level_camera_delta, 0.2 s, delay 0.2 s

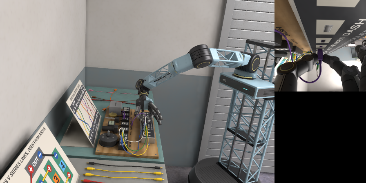R 109 707 1523, 8 54 -84, 100 -7 5, 5, tips 0 -16 175, 30 95 176, 0 13 177, -30 95 177. Base. Camera 1612, 3 32 95, 100 -8 0

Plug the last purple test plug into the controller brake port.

R500498502501500499495t500522490i500500500m500466481r500500500 B500500500
